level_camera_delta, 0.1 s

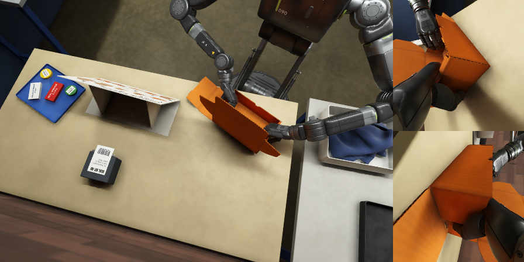R 96 987 422, -48 62 -61, 78 0 -62, 0, tips 14 40 123, 21 52 125, 5 50 124, -12 49 120, -27 51 109. L 290 997 287, -31 89 -34, 76 2 -64, 4, tips 16 -40 122, 20 -58 124, 4 -59 124, -13 -59 122, -27 -60 109. Base. Camera 1818, -2 95 32, 100 2 0

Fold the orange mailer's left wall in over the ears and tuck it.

R498506501498500501500t504537479i498478489m500486490r501497499l500500500 L499495498484499511496t502477489i500514494m500506497r501505498l500502500 B500500500
